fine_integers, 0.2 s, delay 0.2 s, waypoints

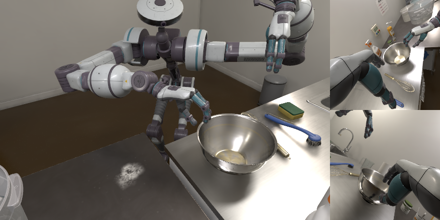R 706 295 143, 21 59 -78, 26 73 63, 43, tips 21 26 153, 30 90 155, 6 91 154. L 483 522 297, 0 0 -100, -100 0 0, 119, tips 21 14 152, 30 -130 154, 6 -130 154. Camera 1346 365 616, -79 -25 -56, -27 96 -4
70564,29514,14255,4815,28196,9958,4321,2148,2647,15321,2976,8957,15474,583,9059,15431,48293,52179,29745,-22210,22213,4,11900,2136,1355,15193,2995,-12959,15360,581,-13010,15448

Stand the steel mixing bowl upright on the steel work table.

71186,30994,9941,4942,28167,9922,2811,2154,3342,15320,2975,8097,15474,584,8136,15433,48309,52181,29739,-22213,22215,3,11900,2135,1355,15193,2995,-12959,15360,581,-13010,15448
